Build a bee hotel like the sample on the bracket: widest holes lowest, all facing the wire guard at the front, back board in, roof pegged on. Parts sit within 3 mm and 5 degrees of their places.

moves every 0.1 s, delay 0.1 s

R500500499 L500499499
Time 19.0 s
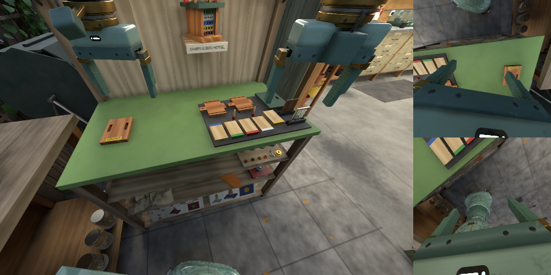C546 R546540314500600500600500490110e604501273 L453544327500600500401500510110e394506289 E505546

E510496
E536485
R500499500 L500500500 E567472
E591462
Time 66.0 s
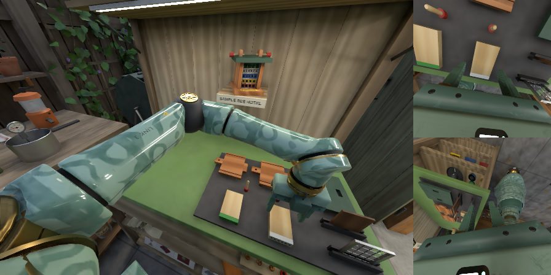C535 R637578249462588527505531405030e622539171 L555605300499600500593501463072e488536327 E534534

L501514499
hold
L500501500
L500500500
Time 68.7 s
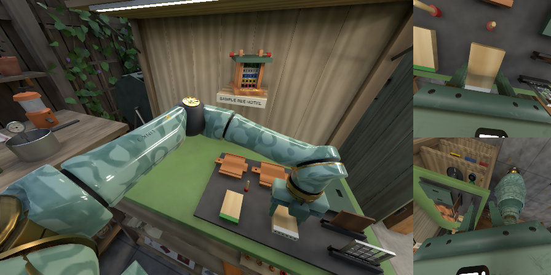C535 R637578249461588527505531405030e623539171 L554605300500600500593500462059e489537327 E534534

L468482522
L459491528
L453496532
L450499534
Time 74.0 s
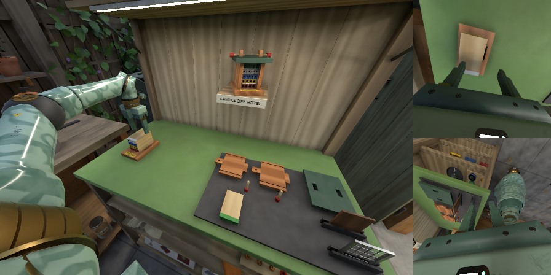C535 R637578249461588527505531405030e623539171 L421590392500600499591500458072e402535324 E534534

L550509461
L551509460499499499500
Re501500500 L551509460e499500499
L550510459499499499500e503498503
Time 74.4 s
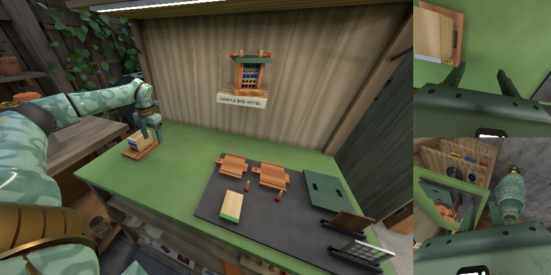C535 R637578249461588527505531405030e623539171 L442593376499600500591500459072e397538320 E534534

L551509459e508497506
L551509459499499499500e513496510
L551509460e518494513
L551509460499499499500
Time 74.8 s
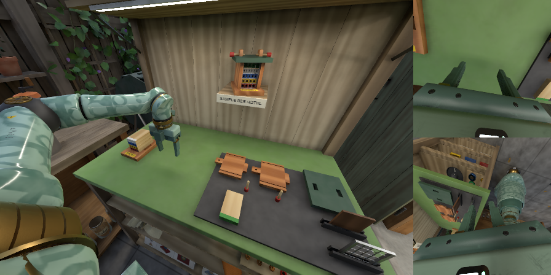C535 R637577249462588527506531405030e623539171 L463597359499600500591501460072e400536322 E534534

L551509459
L551509459499499499500
L551510459
L551510459
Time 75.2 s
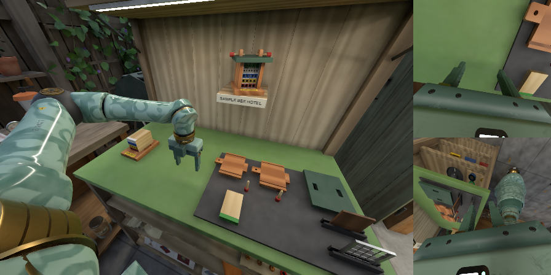C535 R637577248462588527506531405030e623539171 L484600342499600500592501461072e412533330 E534534

L551509459500499499500e550497517
L551509459
L550509460499499499500
L547510462
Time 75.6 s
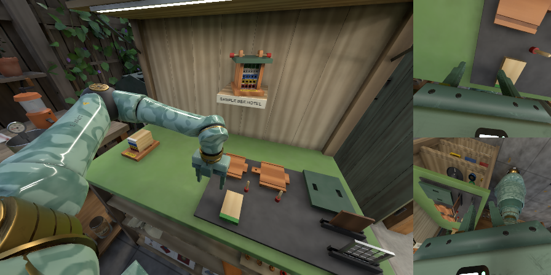C535 R637578249462588527505531405030e623539171 L505605325499600500592501462072e433533337 E534534

L538508469
L528506476
L516508486
L507510494
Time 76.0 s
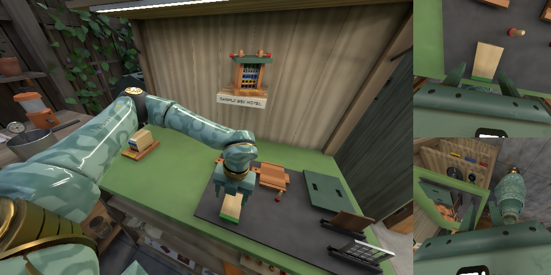C535 R637578249462588527505531405030e623539171 L519608314500600500593500462072e452536339 E534534

L502507498
hold
hold
hold
L500504500
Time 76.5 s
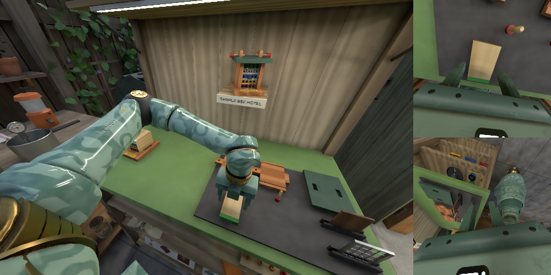C535 R637578249461588527505531405030e623539171 L520610313500600499593500462072e455538339 E534534

L500508501
L500512501
L500513501
L499512500
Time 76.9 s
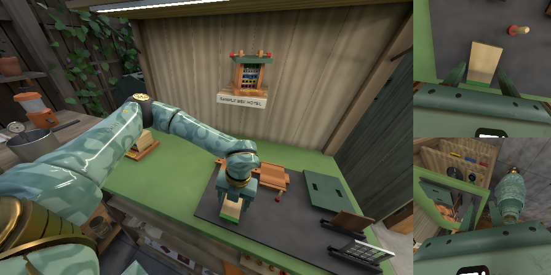C535 R637578249461588527505531405030e623539171 L520614313500600499593500462072e455539339 E534534

L499510500
hold
L500502500
hold
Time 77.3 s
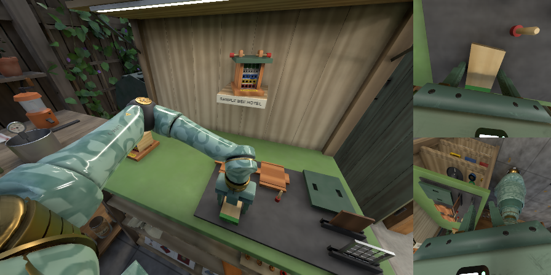C535 R637578249461588527505531405030e623539171 L520618314500600499593500462072e455542339 E534534

hold
L499499499500500500460
L499499499500500500460
L500499500500500500460
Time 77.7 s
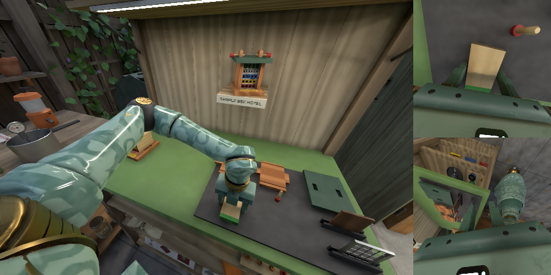C535 R637578249461588527505531405030e623539171 L520618313500600499593500462059e455542339 E534534

L500500500500500500490
L500498500500500500490
L499493499500500500490
L499487500
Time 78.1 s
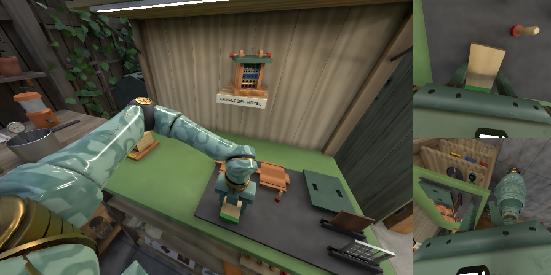C535 R637578249461588527505531405030e623539171 L520617313500600499593500462059e455542339 E534534

L498484502
L494484504
L485488511
L475491519
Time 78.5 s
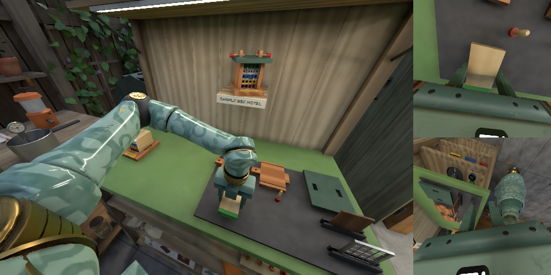C535 R637578249461588527505531405030e623539171 L518611315500600499593500462059e453539339 E534534

L464492527e458491498
L457490533500501500500e451489494
L454489536
L453489537
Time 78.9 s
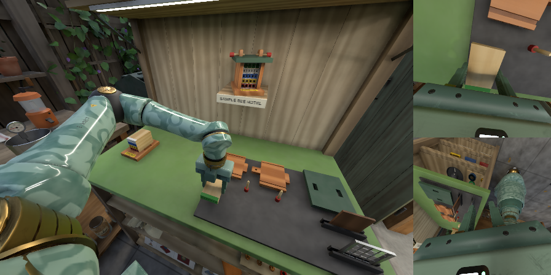C535 R637578249461588527505531405030e623539171 L503607327501600499592499461059e436535338 E534534

L451490537
L451490537500501501500
L452489537
L452489537
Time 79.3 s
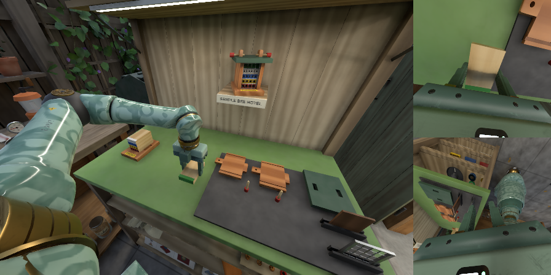C535 R637578249461588527505531405030e623539171 L483603343501600498592499460059e415535331 E534534

L451489537
L452489537501501501500
L452489537
L451489538
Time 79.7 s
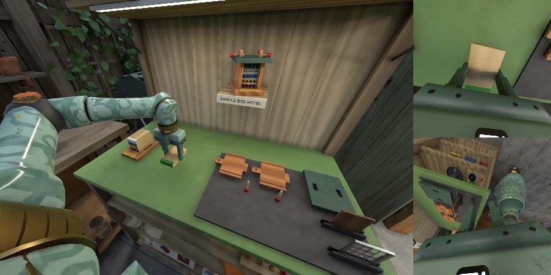C535 R637578249461588527505531405030e623539171 L463599359501600499591499460059e402537324 E534534

L452489538
L452490537500501501500
L451489537
Re501500500 L452489537501501501500e503494502
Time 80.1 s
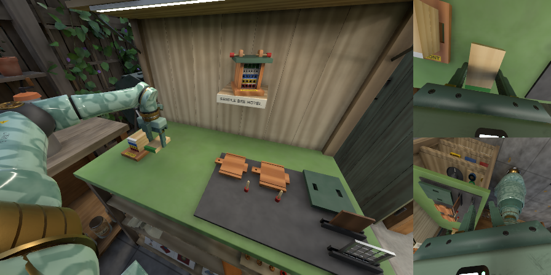C535 R637578249461588527505531405030e623539171 L443595375501600498591498459059e397538320 E534534

L452489538e508492505
L453488537e513491509
L456489534501501502500
L463491529
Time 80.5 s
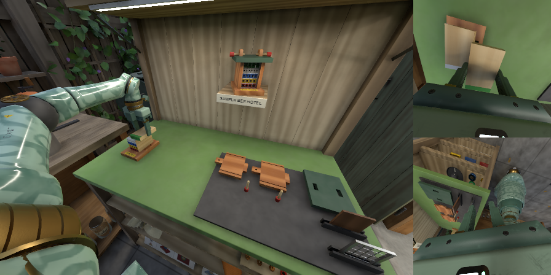C535 R637577248462588527505531405030e623539171 L423590390501600498591498458059e399535322 E534534

L473499521
L483507513
L492513507
L498513503
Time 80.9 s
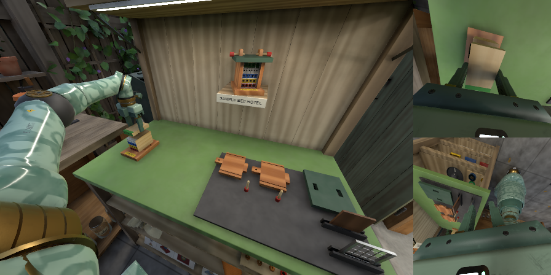C535 R637577248462588527505531405030e623539171 L413591398500600498590499457059e406534326 E534534

L500508500
hold
hold
L500499500
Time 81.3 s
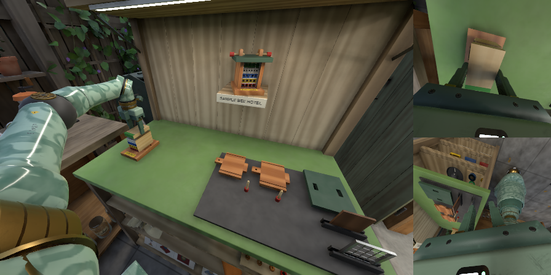C535 R637577248462588527505531405030e623539171 L413594398500600499590500457059e406535327 E534534

hold
L500500500
L500503500
L500507500
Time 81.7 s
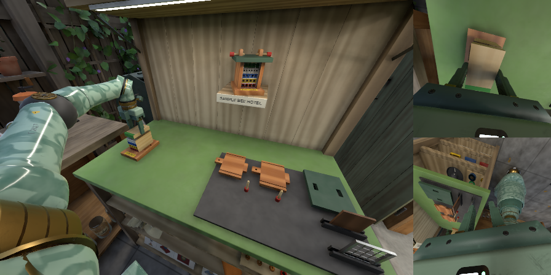C535 R637577248461588527505531405030e623539171 L413594398500600498590500457059e407535327 E534534

L499507500
L499505499500500499500
hold
hold
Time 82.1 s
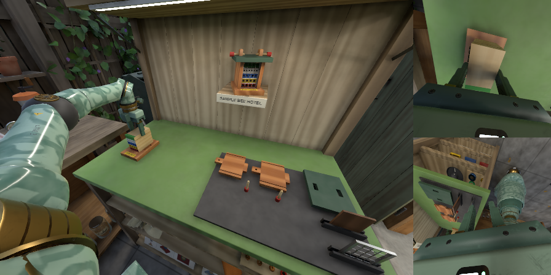C535 R637577248461588527505531405030e623539171 L413597398500600498590499457059e407536327 E534534

L500499500
hold
L500500500500500500510
L500500499500500500508
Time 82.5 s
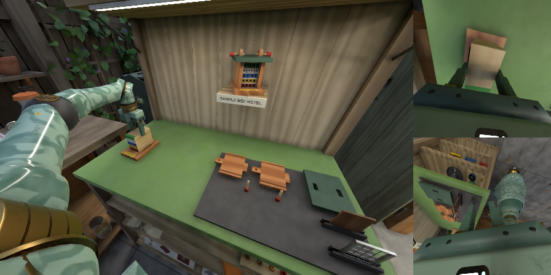C535 R637577248461588527505531405030e623539171 L413597398501600498590499457059e407537327 E534534

hold
hold
L499498500
L500493500
L500486500
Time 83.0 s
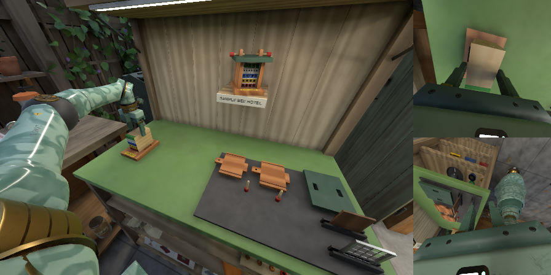C535 R637577248461588527505531405030e623539171 L413597398501600498590499457067e407537327 E534534

L502476499500499500500
L505470497500497499500
L516477494499492498500
L528490490497487496500
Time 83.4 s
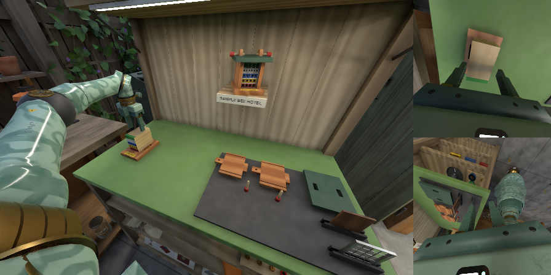C535 R637577248461588527505531405030e623539171 L414588398501600499591498459067e407533326 E534534

L542502487496481494500
L552509484495476492500
L558513481494474491500
L560513481492473491500
